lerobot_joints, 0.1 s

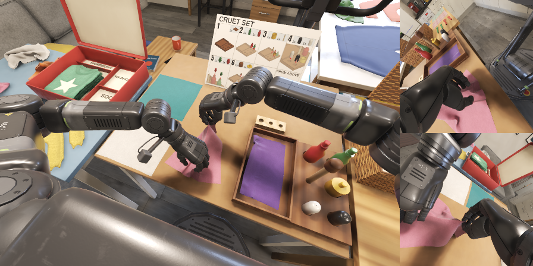R joints 81 12 -91 88 84 -49 -7, 431 123 123, -1 0 -100, 14 99 0, 0, tips 15 44 122, 20 57 125, 4 54 125, -12 50 121, -28 53 109. L joints 55 60 -78 128 79 -56 -31, 282 139 63, 0 8 -100, 4 100 7, 25, tips 15 -27 124, 21 -67 126, 4 -68 125, -13 -67 122, -28 -70 109. Torso joints 290. Base. Head 20 54. Camera 81 27 608, 51 20 -84, 34 -94 -1
{"right_j1.pos": 81.0, "right_j2.pos": 12.0, "right_j3.pos": -91.2, "right_j4.pos": 87.7, "right_j5.pos": 83.6, "right_j6.pos": -49.2, "right_j7.pos": -7.3, "right_grip.pos": 0, "right_thumb_x.pos": 15.3, "right_thumb_y.pos": 44.1, "right_thumb_z.pos": 121.7, "right_index_x.pos": 20.3, "right_index_y.pos": 56.6, "right_index_z.pos": 124.9, "right_middle_x.pos": 3.8, "right_middle_y.pos": 53.7, "right_middle_z.pos": 124.7, "right_ring_x.pos": -12.1, "right_ring_y.pos": 50.5, "right_ring_z.pos": 121.1, "right_little_x.pos": -28.0, "right_little_y.pos": 53.0, "right_little_z.pos": 109.3, "left_j1.pos": 54.9, "left_j2.pos": 60.0, "left_j3.pos": -77.9, "left_j4.pos": 128.0, "left_j5.pos": 79.0, "left_j6.pos": -56.0, "left_j7.pos": -30.6, "left_grip.pos": 26, "left_thumb_x.pos": 14.9, "left_thumb_y.pos": -27.0, "left_thumb_z.pos": 124.3, "left_index_x.pos": 20.9, "left_index_y.pos": -66.8, "left_index_z.pos": 125.7, "left_middle_x.pos": 4.1, "left_middle_y.pos": -67.9, "left_middle_z.pos": 125.1, "left_ring_x.pos": -12.7, "left_ring_y.pos": -67.5, "left_ring_z.pos": 121.9, "left_little_x.pos": -27.8, "left_little_y.pos": -70.1, "left_little_z.pos": 109.4, "t1.pos": 289.8, "forward.pos": 0.0, "left.pos": 0.0, "turn_left.pos": 0.0, "pan.pos": 20.1, "tilt.pos": 54.3}

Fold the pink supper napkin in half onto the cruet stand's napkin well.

{"right_j1.pos": 81.0, "right_j2.pos": 12.0, "right_j3.pos": -91.2, "right_j4.pos": 87.7, "right_j5.pos": 83.6, "right_j6.pos": -49.2, "right_j7.pos": -7.4, "right_grip.pos": 0, "right_thumb_x.pos": 16.7, "right_thumb_y.pos": 56.0, "right_thumb_z.pos": 116.6, "right_index_x.pos": 19.9, "right_index_y.pos": 46.5, "right_index_z.pos": 121.0, "right_middle_x.pos": 4.2, "right_middle_y.pos": 49.1, "right_middle_z.pos": 122.5, "right_ring_x.pos": -12.1, "right_ring_y.pos": 50.5, "right_ring_z.pos": 121.1, "right_little_x.pos": -28.0, "right_little_y.pos": 52.9, "right_little_z.pos": 109.3, "left_j1.pos": 53.9, "left_j2.pos": 62.0, "left_j3.pos": -77.5, "left_j4.pos": 127.7, "left_j5.pos": 81.4, "left_j6.pos": -53.8, "left_j7.pos": -33.8, "left_grip.pos": 27, "left_thumb_x.pos": 15.0, "left_thumb_y.pos": -26.8, "left_thumb_z.pos": 124.3, "left_index_x.pos": 21.3, "left_index_y.pos": -66.2, "left_index_z.pos": 125.3, "left_middle_x.pos": 4.1, "left_middle_y.pos": -67.8, "left_middle_z.pos": 125.1, "left_ring_x.pos": -12.8, "left_ring_y.pos": -67.4, "left_ring_z.pos": 122.0, "left_little_x.pos": -27.7, "left_little_y.pos": -70.2, "left_little_z.pos": 109.3, "t1.pos": 289.8, "forward.pos": 0.0, "left.pos": 0.1, "turn_left.pos": 0.0, "pan.pos": 20.0, "tilt.pos": 54.3}
